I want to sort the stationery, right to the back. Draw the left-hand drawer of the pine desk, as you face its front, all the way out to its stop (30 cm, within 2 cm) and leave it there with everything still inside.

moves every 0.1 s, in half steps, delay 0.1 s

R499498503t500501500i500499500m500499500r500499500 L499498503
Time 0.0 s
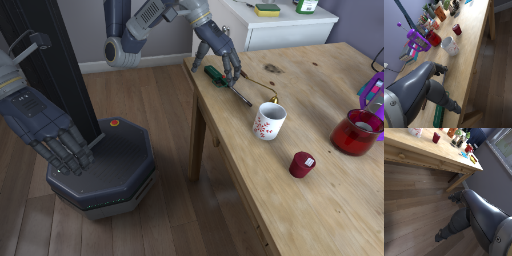C546 R441594323500600500587500451096t515488623i521606624m504606625r487607622l472604602e365598344 L518589389500600500413500549096t515512623i521394624m504394625r487393622l472396602e448594422

R507502506501502497500t500509501i500491501m500491500r500491500l500493504
R518510512506506493500t500512501i500487501m500488500r500488500l500491505
R534518519511512489500t500515501i500487501m500488500r500488500l501491504
R545526525512516487500t500513500i500488500m500488500r500488500l501490504
R553532530515518483500t500512500i500489500m500488500r500488500l500492502
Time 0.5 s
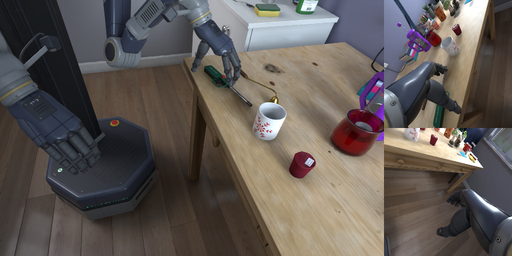C546 R448598326508599507583498444070t515505625i521588626m504591625r488591622l473593608e370603352 L518589389500600500413500549096t515512623i521394624m504394625r487393622l472396602e448594422

R557534533518520480500t500506500i500496500m500489500r500490500l500491501e539530590
R557534533516520481500t500505500i500496500m500495500r500495500l500495500e526520580
R555530529514518481500t500503500m500500499r500498500l500497500e479498513
R553532530516518481500t500499500i500499500m500499500r500499500e451482464
R554536532518520482500t500504500i500498500m500497500e456482462
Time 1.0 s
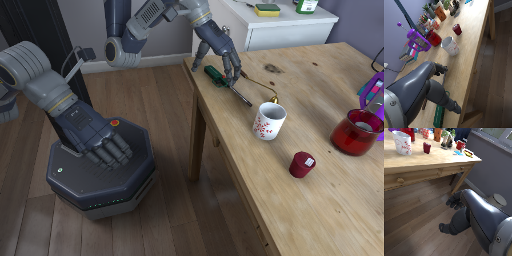C546 R464607335527594519571494429054t515513624i521581626m504582625r488581622l472583609e370605362 L518589389500600500413500549096t515512623i521394624m504394625r487393622l472396602e448594422

R558538535518522480500t501514498i500493499m500494499e475486471
R560538536518520480500t500501500i500499500m500499500e489492479
R559538534518520480500m500502500e502498484
R559536534518522480500m500503501e511500489
R562536535519522479500t500497500e521504498
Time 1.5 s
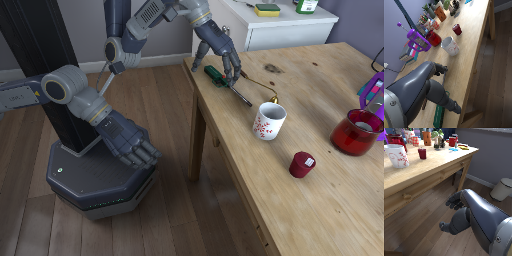C546 R482617345548583527554496416050t515515624i521580626m504580625r488581622l472583609e368604357 L518589389500600500413500549096t515512623i521394624m504394625r487393622l472396602e448594422

R562536535519522479500e526510506
R561534533518522480500e533514517
R561532533517522478500e537514528
R561532533518520480500e540514540
R556528531517518482500e540514550
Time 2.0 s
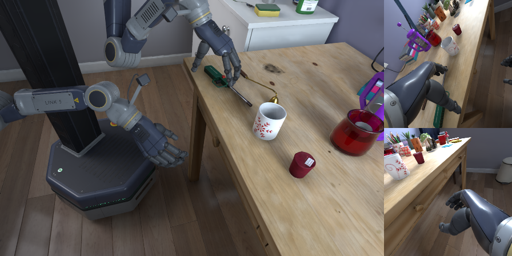C546 R500626354569567529537503407052t515514624i521580626m504581625r488581622l472583609e378607363 L518589389500600500413500549096t515512623i521394624m504394625r487393622l472396602e448594422

R547522526513516484500
R536516520510514487500
R524510512508510492500
R510504504 L498500501
hold
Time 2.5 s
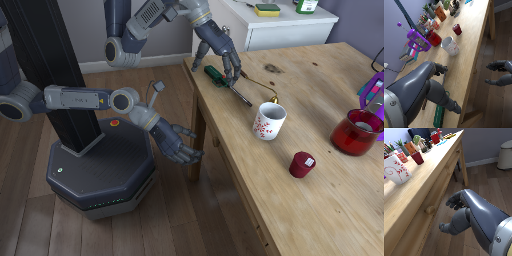C546 R509630359577557528527509404052t515514624i521580626m504581625r488581622l472583609e384609376 L519589389500600500413500549096t515512623i521394624m504394625r487393622l472396602e448594422

hold
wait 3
R496498502
hold
hold
hold
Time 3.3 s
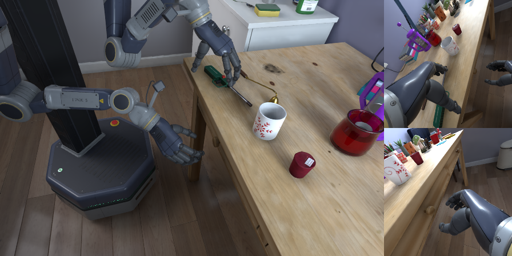C546 R509630359577557527527509404052t515514624i521580626m504581625r488581622l472583609e384609375 L518590389500600500413500549096t515512623i521394624m504394625r487393622l472396602e448594422

R518500506
R536500509
R547500513
R549500514e565480584
R544498512e562476572
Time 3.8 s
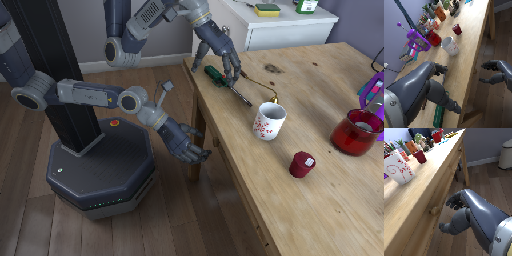C546 R517630361577557528528509404052t515514624i521580626m504581625r488581622l472583609e396606393 L518590389500600500413500549096t515512623i521394624m504394625r487393622l472396602e448594422

R534498510t500504500i500496500m500496500r500496500l500496500e550476553
R524498505t500512500i500488500m500488500r500488500l500488500e534482536
R513498505t500512500i500488500m500488500r500488500l500488500e523488523
R505498502t500511500i500487500m500487500r500488500l500488500e511492511
Rt500509500i500494500m500494500r500494500l500495500e503496503
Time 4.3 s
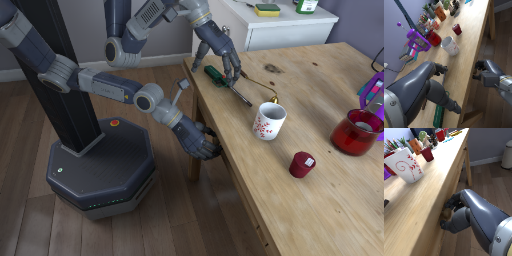C546 R525630363577557527527509404029t515524624i521568626m504569626r488569622l472571609e404602402 L518590389500600500413500549096t515512623i521394624m504394625r487393622l472396602e448594422

Rt500503500i500495500r500495500l500495500
Rt500505498i500496498m500497498r500494500l500494500
Rt501519493i500489496m500493497
Rt503529488i499485494m500490496
R496498500t502526490i499487496
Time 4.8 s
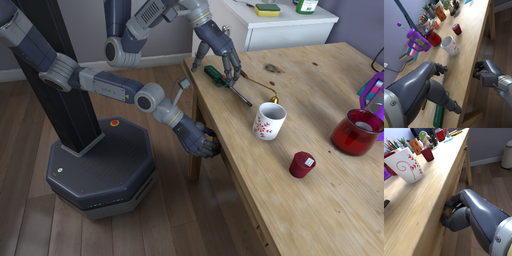C546 R525630363577557527527509404018t516530623i521560624m504566625r488560622l472562609e404602402 L519590389500600500413500549096t515512623i521394624m504394625r487393622l472396602e448594422

R488498496t502526490i499487495m501489496
R479498491t502526490i499484495m501487496r500498500l500498500
R465498488t502524491i499485495m501488496
R453500485t501522492i499487496m501489496
R444500484t501520493i499489496m501490496 L498498501
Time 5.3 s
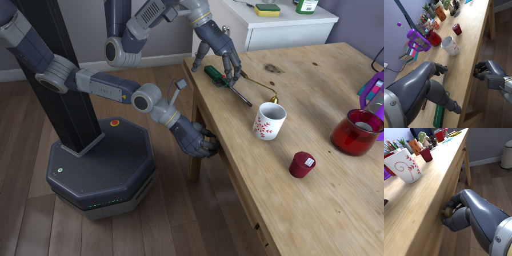C546 R520630362577557527527508404017t516531623i521560625m503565626r488558622l472560609e398604398 L519590389500600500413500549096t515512623i521394624m504394625r487393622l472396602e448594422

R439502484t500517495i499491497m501491497e431524431
R448498485t500514496i500492497m501492497e435520421
R460494486t500513496i500493498e461504479
R465496488t500512496e480492534
R463498489i499495498m501493497e480490541
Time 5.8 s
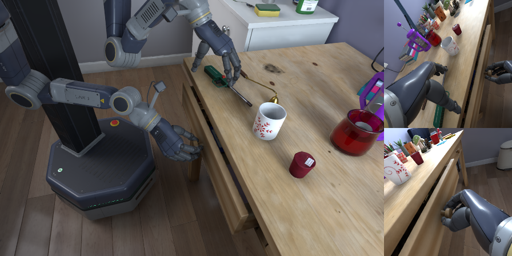C546 R508630358577557527527509404018t516530624i522560625m504565626r488558622l472560609e385607391 L519590389500600500413500549096t515512623i521394624m504394625r487393622l472396602e448594422

R463498489i499494498e481490534
R463496489t499514496i499493498m501492497e483490531
R456496488t500517495i499492498e480486536
R432498483i499492497m500491497e463480541
R408498475e443476534
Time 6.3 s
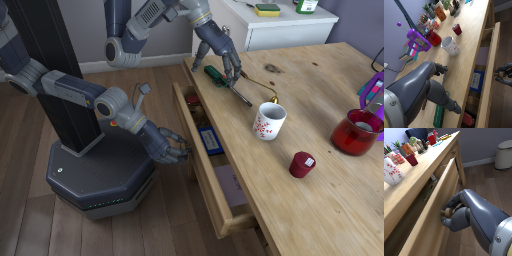C546 R497631355577557527527509404018t516530624i521560625m504566626r488558622l472560609e378603402 L519590389500600500413500549096t515512623i521394624m504394625r487393622l472396602e448594422

R397498471t499515495e432474524
R397498471e430474514
R404498472t499511497i500494498m501492497
R411498474500500500500t499509498i500495499m501493497
R419498477
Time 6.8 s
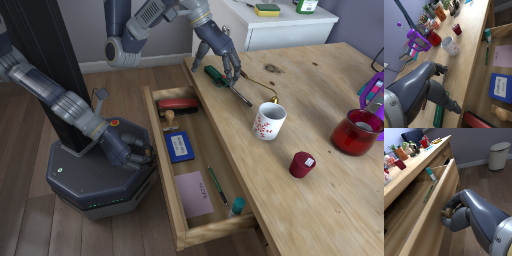C546 R471631348577557527527509404018t515530624i521560625m504565626r488558622l472560609e359595405 L519589389500600500413500549096t515512623i521394624m504394625r487393622l472396602e448594422

R429498480t499511497
R441498483t499510497
R453498487i499496498
R466498490t499511497
R474498494t499513496i500495498m501493497
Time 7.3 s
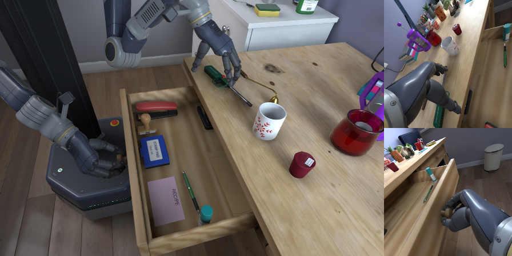C546 R456631343577557528528509404019t515529624i521560625m504565626r488558622l472560609e346589401 L519589389500600500413500549096t515512623i521394624m504394625r487393622l472396602e448594422

R481498495t500518495i500493498m501492497
R488496496t500519494i500492497m501491496
hold
Rt499517494
Rt499517495i499493498
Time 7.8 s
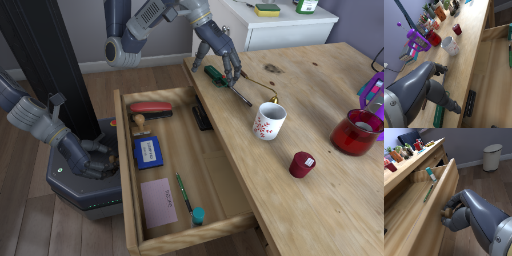C546 R453631342577557528528509404018t516530624i521560625m504565626r488558622l472560609e344588400 L519589389500600500413500549096t515512623i521394624m504394625r487393622l472396602e448594422

hold
Rt499511497i499495499m500494498
Rt500503499i500499499m500498499
Rt500499500i500501500m500501500r500501500l500501500
R495498498t500498500i500502500m500502500r500503500l500503500
Rt500498500i500503500m500503500r500504500l500504500
Rt500497500i500507500m500505500r500507500l500507500
Rt499491500i500514500m500509500r500515500l501513500
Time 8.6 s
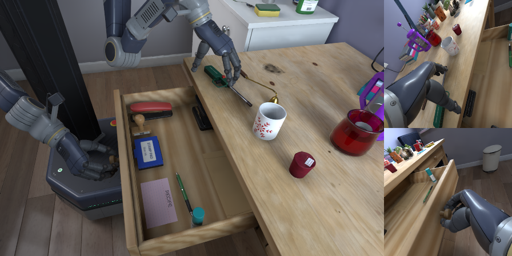C546 R452630342577557527527509404028t516524624i521565625m504570626r488562622l472564609e344588400 L518589389500600500413500549096t515512623i521394624m504394625r487393622l472396602e448594422

Rt499490499m500507499l500512500
Rt499494500i500507500r500510500l500510500
Rt500499500
R496498502t500497500i500505500m500505500r500506500l500507500 L498498501
R486496497t500493500i500508500m500508500r500509500l500509500
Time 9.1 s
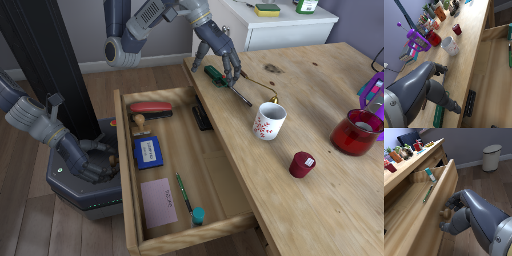C546 R452630342577557527527509404047t515516624i521578625m504578625r488578622l472580610e343588400 L518589389500600500413500549096t515512623i521394624m504394625r487393622l472396602e448594422

R472490494
R459480489
R452468488
R452458489
R458454492
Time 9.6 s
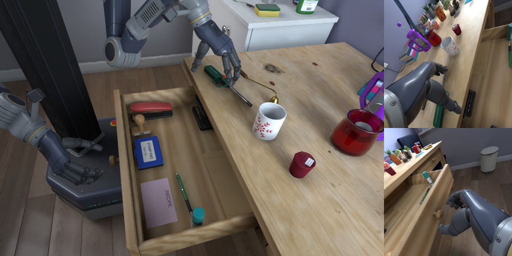C546 R441624339577557527527509404060t515509624i521584625m504584625r487585622l472587609e332578395 L518589389500600500413500549096t515512623i521394624m504394625r487393622l472396602e448594422

R469462493 L501500502
R483474496
R493488499
R498496501
hold
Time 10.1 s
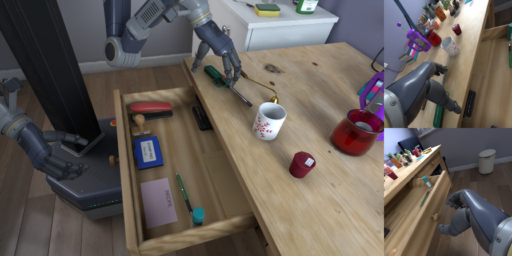C546 R437618337577557527527509404060t515509624i521584625m504584625r487585622l472587609e328573394 L519590389500600500413500549096t515512623i521394624m504394625r487393622l472396602e448594422

hold
hold
hold
hold
R499500503
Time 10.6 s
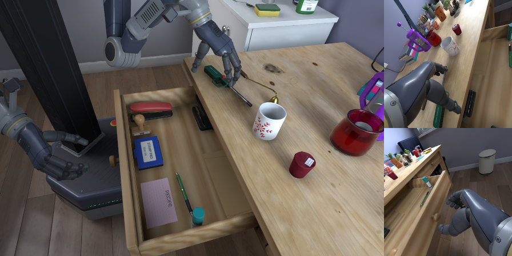C546 R437618337577557527527509404060t515509624i521584625m504584625r487585622l472587609e328573394 L519589389500600500413500549096t515512623i521394624m504394625r487393622l472396602e448594422

hold
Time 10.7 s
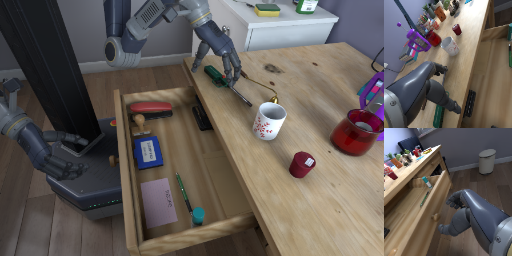C546 R437618337577557527527509404060t515509624i521584625m504584625r487585622l472587609e328573394 L519589389500600500413500549096t515512623i521394624m504394625r487393622l472396602e448594422

R499498503
R499498503
done
